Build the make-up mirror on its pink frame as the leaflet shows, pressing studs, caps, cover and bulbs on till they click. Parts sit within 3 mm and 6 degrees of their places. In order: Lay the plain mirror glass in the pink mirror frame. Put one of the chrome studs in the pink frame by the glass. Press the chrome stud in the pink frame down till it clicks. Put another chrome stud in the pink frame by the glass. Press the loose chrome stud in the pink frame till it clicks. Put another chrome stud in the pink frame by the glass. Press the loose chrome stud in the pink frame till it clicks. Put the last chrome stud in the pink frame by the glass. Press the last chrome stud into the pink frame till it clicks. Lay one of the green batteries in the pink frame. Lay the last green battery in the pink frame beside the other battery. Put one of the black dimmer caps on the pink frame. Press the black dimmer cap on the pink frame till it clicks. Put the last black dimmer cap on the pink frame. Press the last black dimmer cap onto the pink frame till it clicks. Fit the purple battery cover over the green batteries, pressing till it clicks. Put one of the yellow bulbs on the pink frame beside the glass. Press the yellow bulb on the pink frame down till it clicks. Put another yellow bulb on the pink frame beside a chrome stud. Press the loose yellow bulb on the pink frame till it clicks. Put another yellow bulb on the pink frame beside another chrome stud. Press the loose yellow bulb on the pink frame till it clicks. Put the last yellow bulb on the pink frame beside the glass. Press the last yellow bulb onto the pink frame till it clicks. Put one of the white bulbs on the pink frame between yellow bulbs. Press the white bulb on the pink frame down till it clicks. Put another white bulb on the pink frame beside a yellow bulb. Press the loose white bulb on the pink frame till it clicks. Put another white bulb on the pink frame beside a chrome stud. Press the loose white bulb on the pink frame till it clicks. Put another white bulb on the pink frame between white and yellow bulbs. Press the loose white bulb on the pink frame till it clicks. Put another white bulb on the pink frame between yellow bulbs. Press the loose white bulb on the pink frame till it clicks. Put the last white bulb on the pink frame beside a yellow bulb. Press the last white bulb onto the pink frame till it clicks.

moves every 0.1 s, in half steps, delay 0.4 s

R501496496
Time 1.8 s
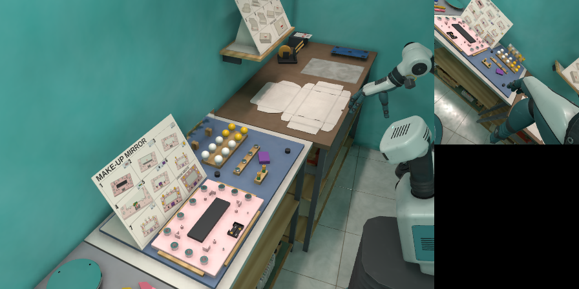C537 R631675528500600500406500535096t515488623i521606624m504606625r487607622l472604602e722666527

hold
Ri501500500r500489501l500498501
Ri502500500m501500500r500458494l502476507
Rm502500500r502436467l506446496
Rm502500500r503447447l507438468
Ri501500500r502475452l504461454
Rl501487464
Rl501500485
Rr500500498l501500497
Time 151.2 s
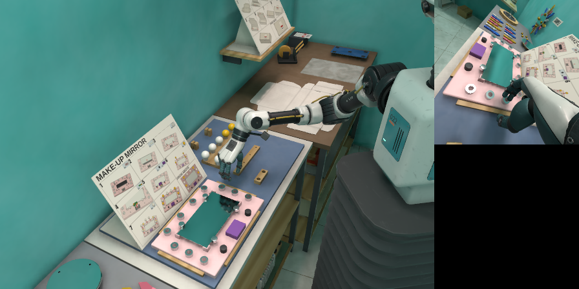C537 R509731516503600498428501431039t515520624i524575625m506574625r490540566l479539559e603676535

R511492612502518500500
R513490612502518500500
R515492610502518502500
R517494609504518503500
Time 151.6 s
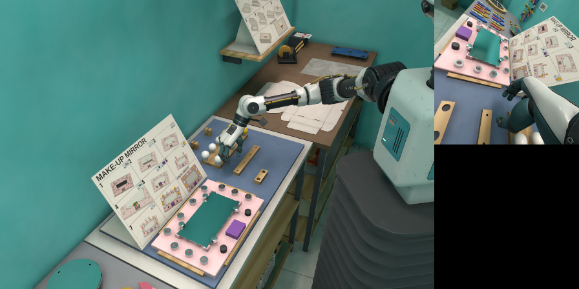C537 R510730540504600498420501440041t515519624i524575626m506575625r490540566l479539559e603662547

R522496607504520503500
R522498595502518502500
R520500583502516502500
R518500560502514502500
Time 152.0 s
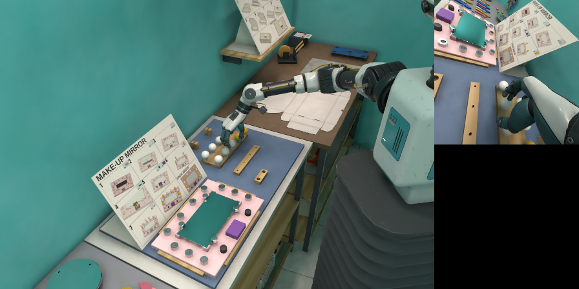C537 R513729564502600498413501451041t515519624i524575626m506575625r490540566l479539559e602653551

R513500539502510500500
R509496516502506500500
R504496501
hold
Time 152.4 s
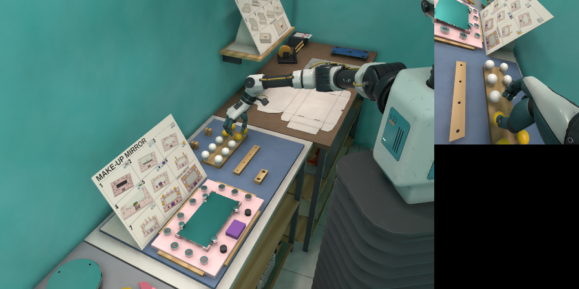C537 R517729584500600499407500463041t515519624i524575626m506575625r490540566l479539559e598651551

hold
hold
hold
hold
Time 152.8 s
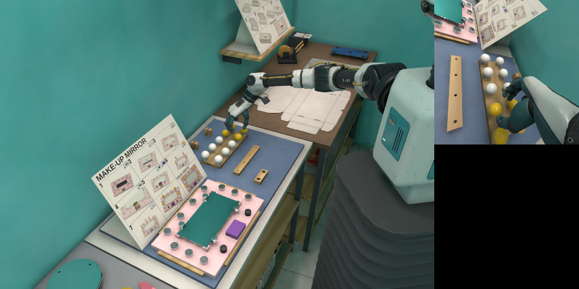C537 R518729588500600500406500466041t515519624i524575626m506575625r490540566l479539559e597652551

hold
R503494494
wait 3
R501510496502498500500
R503528496
R503538496
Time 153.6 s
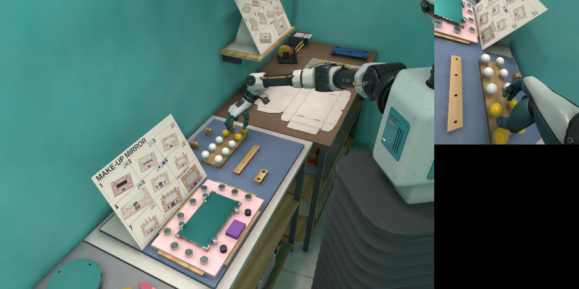C537 R518729588500600500406500466041t515519624i524575626m506575625r490540566l479539559e598651551

R503536496
R501526494
R501516494
R503506496
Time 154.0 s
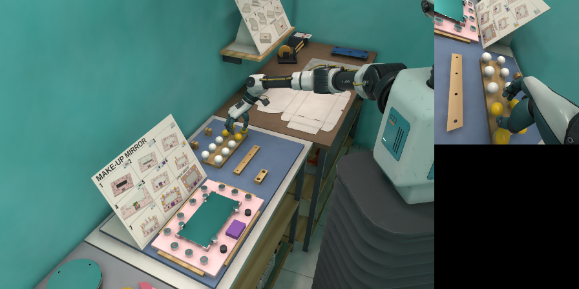C537 R518732588500600500406500465041t515519624i524575626m506575625r490540566l479539559e596654550

Rt500505500i500494500m500495500
hold
Ri500494500m500495500
R503494496500502500500t500504500i500494500m500495500
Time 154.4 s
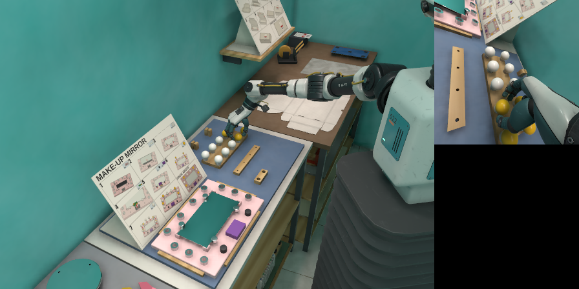C537 R518739588500600500406500465041t515519624i524575626m506575625r490540566l479539559e590659545

Rt500499500i500499500m500495500
R503494494m500495500
Rt500506499i499497499m500499499
Rt501513497i499493498m500498498r500500497l500500498
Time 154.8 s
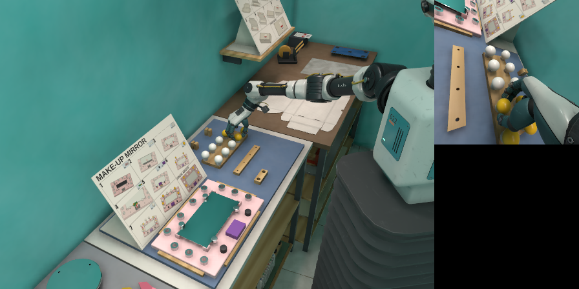C537 R518740588500600500406500465033t515523624i524570626m506570625r490540566l479539559e590659545

R503482494t501511498i499495499l500500497
R503462492t501510498i500495499m500496499
R507446473499492496500i499494499m500496499r500500497l501500497
R511442439496480489500t501510498
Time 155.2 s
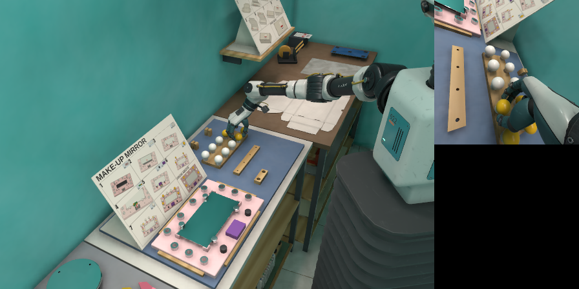C537 R518740588500600500406500466032t515521624i524568626m506567626r490540566l479539559e590659545

R506450410494474489500r500500497l501501498
R492466395494474491500t501512497i499493498m500495498r500500497l500500498
R479478391495478493500t501513497i499492498m500494498l500500498
R467486389494480497500t501514497r500501497l500500498
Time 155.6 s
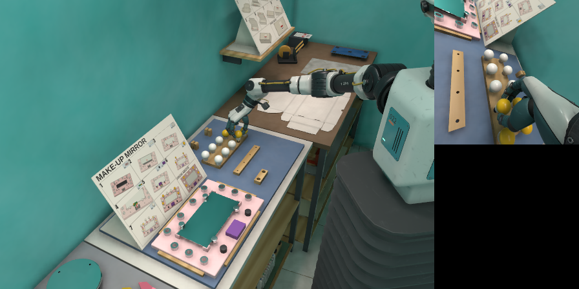C537 R518734586501600500407501464029t515523624i524568625m506568625r490540563l479539556e596655549

R462492392496482499500
R460496393498482502500r499501498l500501499
R460496393498482502500r499501499l500501499
R460496393498484502500
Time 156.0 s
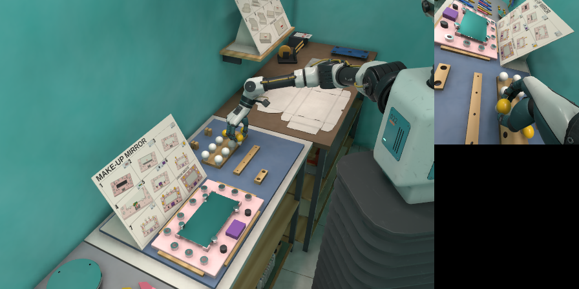C537 R517727566508600497415506448029t515524624i524568625m506567625r491540559l479539553e601649553

R460496393498484502500
R460496393499484504500t502514497r500502499l500501499
R460496393499486504500
R462496394500486502500
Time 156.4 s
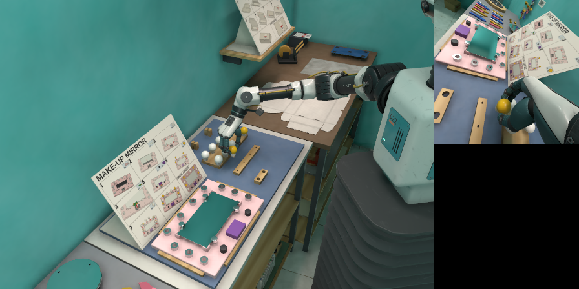C537 R509726544509600496422504437029t515524624i524567625m506567625r490541557l479540552e598661547

R462496394500486502500
R462496392499486504500
R464496392499486504500
R464496392502484502500
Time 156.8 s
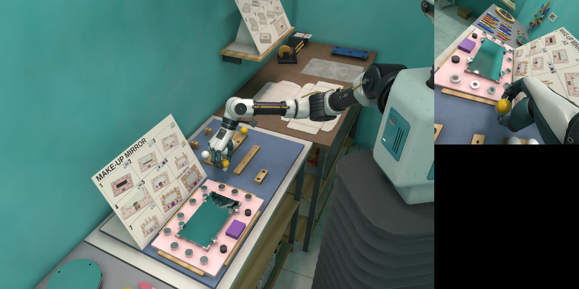C537 R500726523507600496430502429029t515524624i524567625m506567625r490543556l478541551e591675534

R464496392502486502500
R466496394501486504500
R468496393499486504500
R468496393500486502500
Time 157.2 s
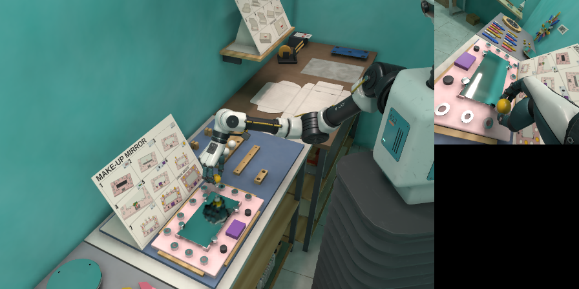C537 R492726500506600496437501422029t515524624i524567625m506567625r490543556l478541551e581684515

R469496391502486502500
R468498393501486504500
R470500393501486504500
R471504391501486504500
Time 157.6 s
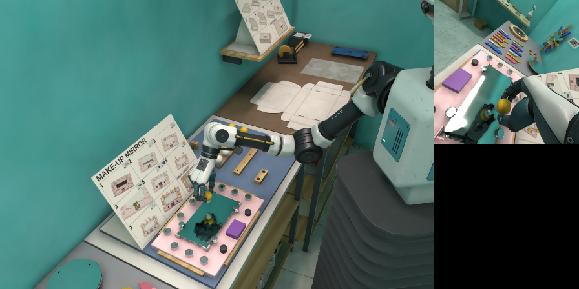C537 R484726478504600497446500416029t515524624i524567625m506567625r490543556l478541551e571687495

R474506396501486504500
R478510409501488504500
R484510428501490504500
R491508448502492502500
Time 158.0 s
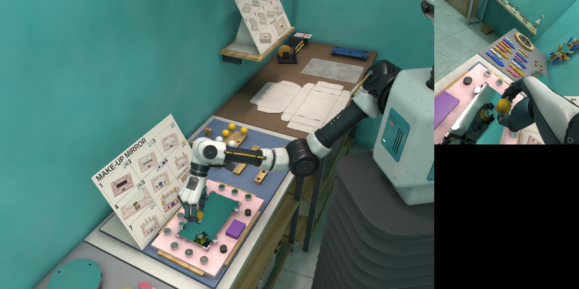C537 R477727456503600498455500411029t515524624i524567625m506567625r490543556l478541551e563684476

R495504471
R498502487500498502500
R503502496
hold
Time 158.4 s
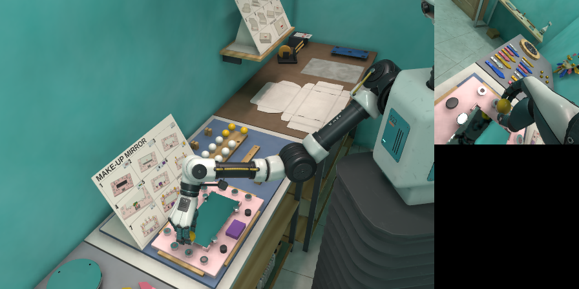C537 R472729437501600500463500407029t515524624i524567625m506567625r490543556l478541551e556677463

hold
hold
hold
hold
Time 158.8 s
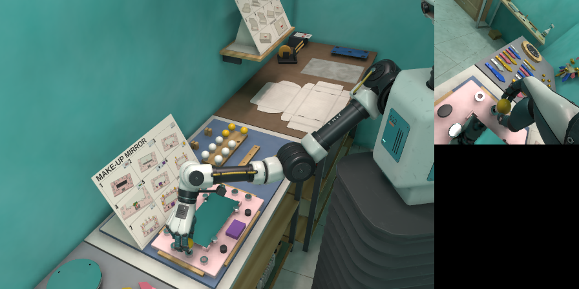C537 R471731433500600500466500406029t515524624i524567625m506567625r490543556l478541551e555674461

R504498501
hold
R502498500
hold
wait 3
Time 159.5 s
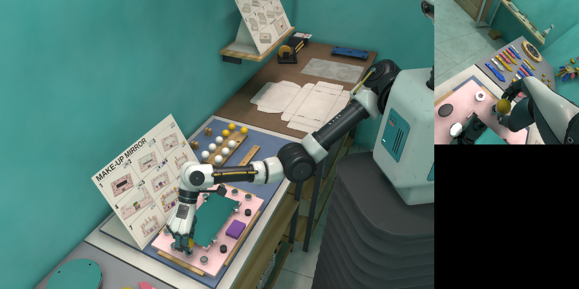C537 R471731434500600500466499406029t515524624i524567625m506567625r490543556l478541551e555675461

R502498498
R503502496
R503506496
R502506498
R502506498
R502506498
R502508498
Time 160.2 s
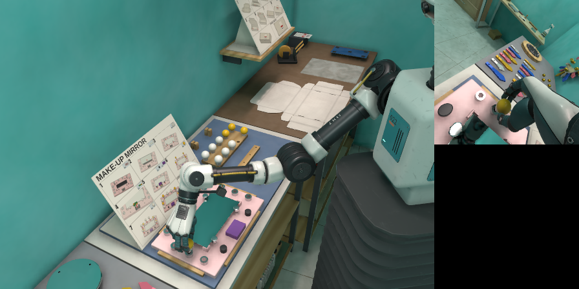C537 R471732434500600500466499406029t515524624i524567625m506567625r490543556l478541551e555675461

hold
R502500498
hold
hold
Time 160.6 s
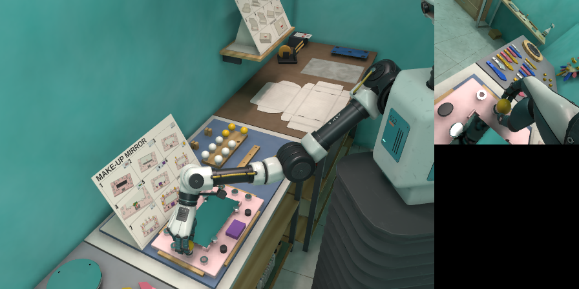C537 R471734434500600500466499406029t515524624i524567625m506567625r490543556l478541551e555674461

Rt501507499i500496499m500498499
R502496498500498500500t499500500i500499500m500499500
Rt500498500i500502500m500502500
R502494500500500500500t500497500i500504500m500504500
R502486498500502500500
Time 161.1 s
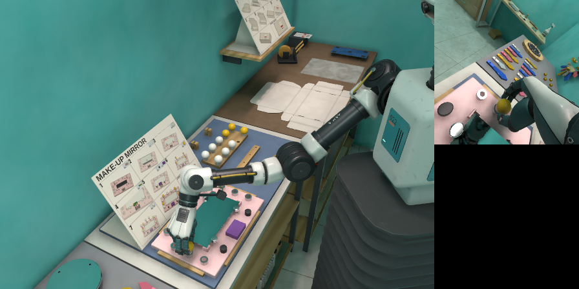C537 R471734434500600500466499406029t515524624i524568625m506567625r490543556l478541551e555674461

R502476498
R502472498t501500500i500502500m500502500r500498503l500500502
R502472498t500507500i500494500m500495500r500497510l501498509
R504478499t500512500i500488500m500489500
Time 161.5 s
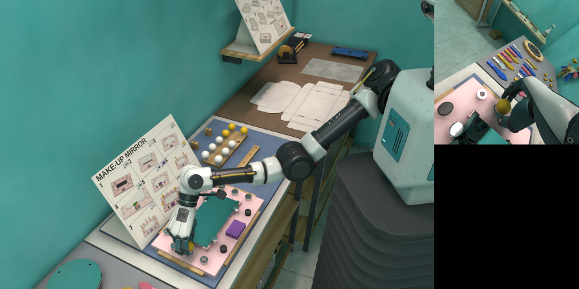C537 R471734434500600499466499406034t515521624i524570625m506570625r490543556l478541551e554674461

R502486498t500512500i500488500m500489500
R502494498t500506500i500494500m500495500
Rt500503500i500497500m500497500
R502500498m500501500
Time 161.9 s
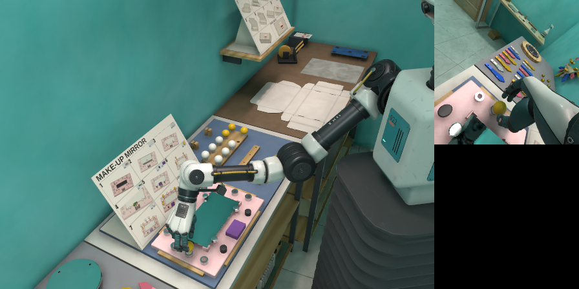C537 R471729434500600499466499406031t515523624i524569626m506570625r490540562l479540556e555675461

R502500498t501510497i499493498m500495498r500500499l500500499
R502500498t500502500i499500500m500499500r500500501l500499500
R502500498t501511497i499495498m500494498r500500499l500500499
R502506498t502519492i498491496m499491496r500500497l500500497
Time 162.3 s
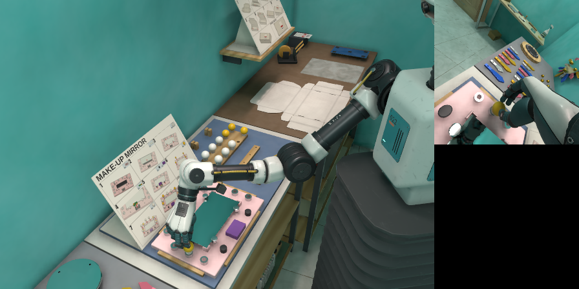C537 R471728434500600499466499406014t515532624i524560626m506561625r490540566l479539560e555675461

R504512499t499497501i500502500m500501501r500500501l500500501
R506518499t499492503i501505502r500500501l500500501
R508524499t499487504i501507502
R508530499t499486504i501503501
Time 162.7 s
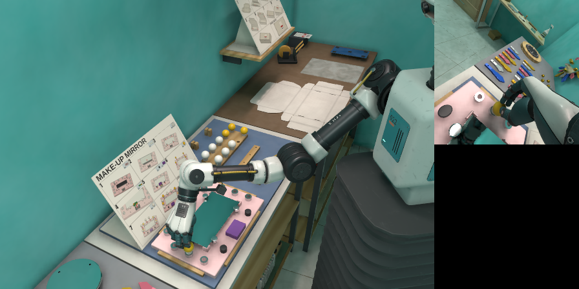C537 R471729433500600499466499406003t516539623i523556624m506557624r490540566l479539559e555675461

R508536501t499487503
R508540499t500489503i500499500
R510538502
R510540502t500501500i499497499m500496498
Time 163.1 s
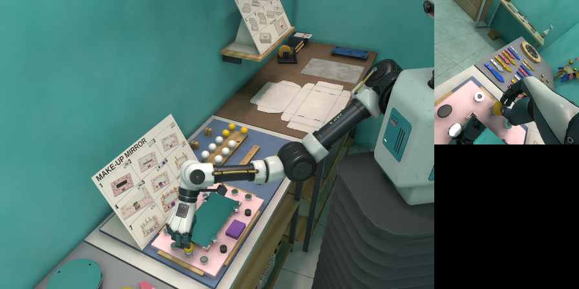C537 R471730434499600499466499406005t515539623i524560625m506559625r490540566l479539559e555674461

R510540502t501505499i499496499r500500498l500500498
Rm500495498
Rr500500497
Rr500501498l501500499
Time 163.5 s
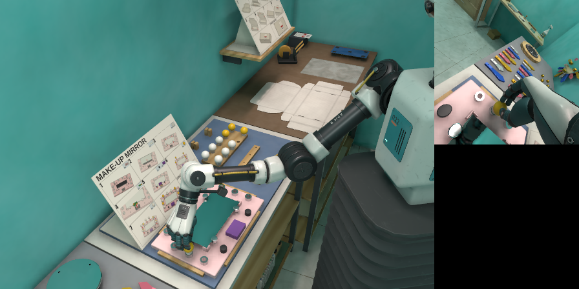C537 R471731433498600500465499406011t515535624i524560626m506561626r490540566l479539559e555674461

R510534500
R508526499
R506516499t501503500i499498499m500496499
R504504499t500497500i500502499m500501499r500500502l500500501
R504490503t500488501i500511500m500509500l500500502
R505470507500502498500t500483501i501515500m500513499r500499503
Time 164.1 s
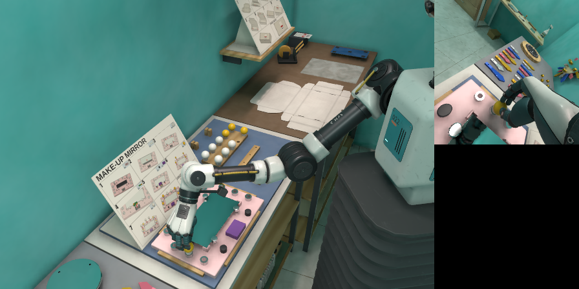C537 R471731434498600500465499406010t515535623i524560626m507562626r490541563l479539557e555674461

R507458532500510500500t500484501i500513500m500512500r500500502l500500502
R514462568500520498500t500492501l500500501
R519476597498528498500t500497500
R520484607498530498500
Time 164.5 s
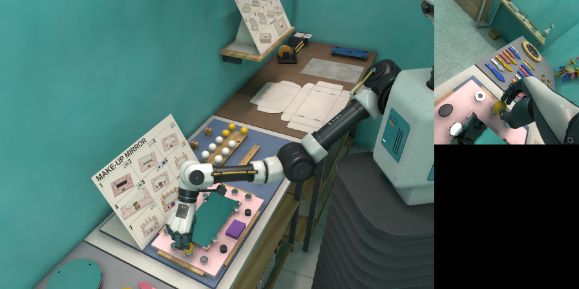C537 R471729434500600500465500406021t515530624i524565625m507566625r490541564l479539558e555675461

R519492609500530498500
R519496609500528498500
R522498607500528498500
R524500608500528498500
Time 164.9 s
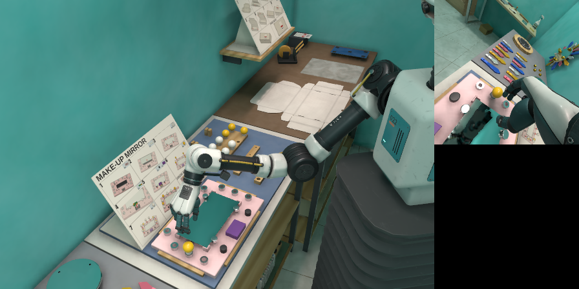C537 R474723449501600499451500413041t515519624i524575625m507575625r490541566l479539560e560681468

R525500608500528498500
R527500610500528498500
R525500608500528498500
R525500608502528498500
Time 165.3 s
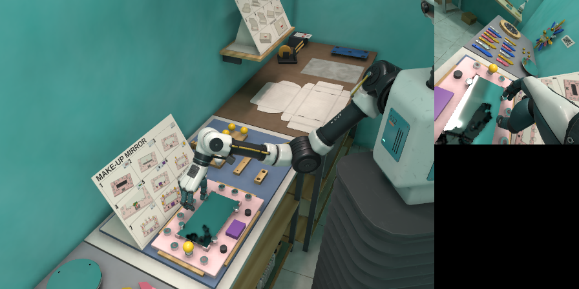C537 R478723472502600499434501424042t515519624i524575625m507575625r490541566l479539560e567687485

R526500606502528498500
R528500607502528500500
R528502607502528500500
R528500607500528498500
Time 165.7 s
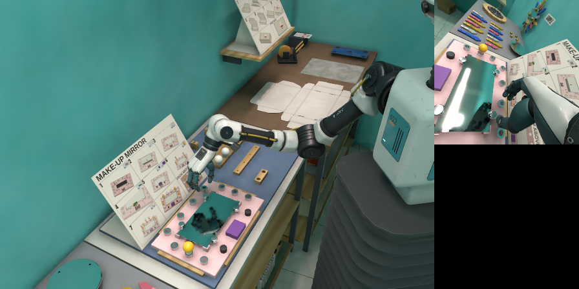C537 R483724496503600499420502439042t515519624i524575625m507575625r490541566l479539560e576687503

R527500608500528498500
R527500608502528500500
R525502608502530500500
R524504608502530500500
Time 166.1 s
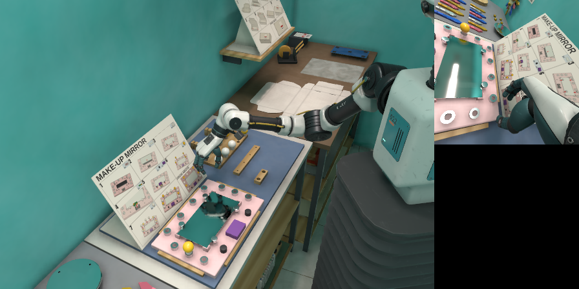C537 R488724518503600499410503457042t515519624i524575625m507575625r490541566l479539560e585683521

R522504607502530500500
R520506607502530500500
R520506607502532500500
R522506607502532500500
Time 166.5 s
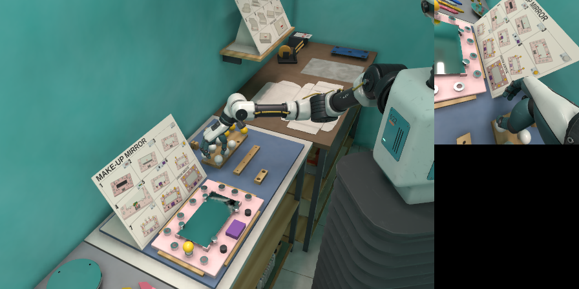C537 R493725541504600498403503477042t515519624i524575625m507575625r490541566l479539560e593674535

R522504607504532503500
R524504608504534503500
R523504602504534503500
R521502589502530502500
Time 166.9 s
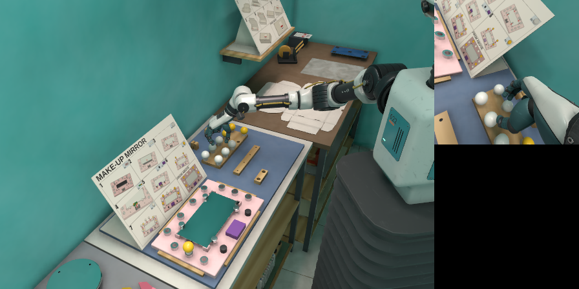C537 R497727564503600498400503499042t515519624i524575625m507575625r490541566l479539560e596666542

R518502568502524502500
R514500547504520503500
R510498526504512501500
R506496509502506500500
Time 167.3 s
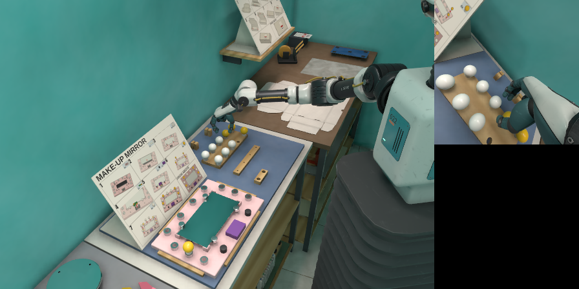C537 R502729587501600499403501523042t515519624i524575625m507575625r490541566l479539560e595663544

hold
hold
hold
hold
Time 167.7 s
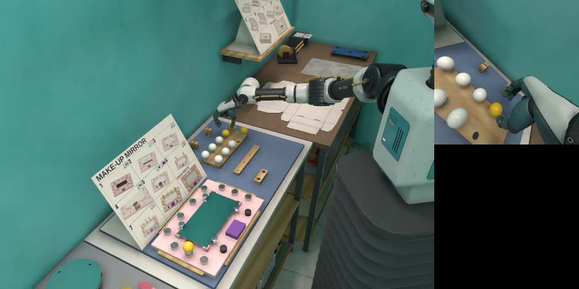C537 R504729596500600500406500534042t515519624i524575625m507575625r490541566l479539560e592662544

R501496494
hold
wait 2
R501510494500498500500
R503526494
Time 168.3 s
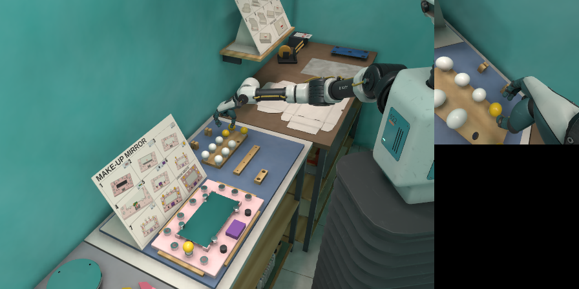C537 R504729596500600500406500535042t515519624i524575625m507575625r490541566l479539560e592662544

R503536494500498500500
R501536496
R501526496
R501516494
R503506494
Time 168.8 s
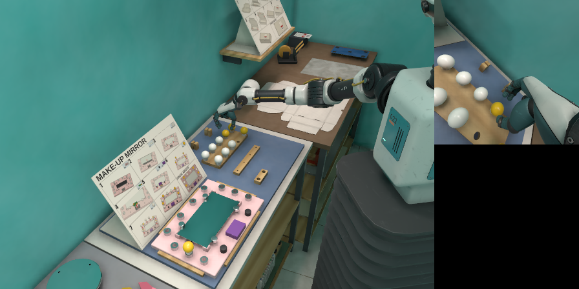C537 R504732596500600500406500534042t515519624i524575625m507575625r490541566l479539560e590664542

R503500496t500505500i500496500m500495500
hold
R503494496500502500500t500505500
Rt500504500i500496500m500495500
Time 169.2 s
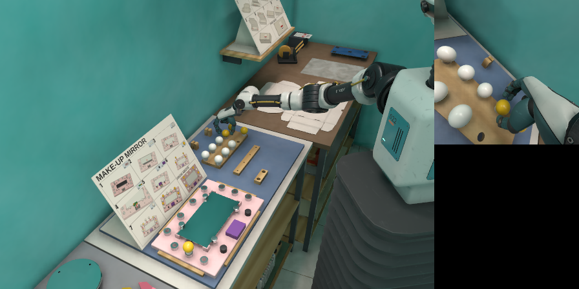C537 R504739596500600500406500533042t515519624i524575625m507575625r490541566l479539560e586666539

Rm500495500
Rt500499500i500496500m500501500
Rt500501500i500501500m500499500
Rt500507499i500499500m500497499r500500499l500500499
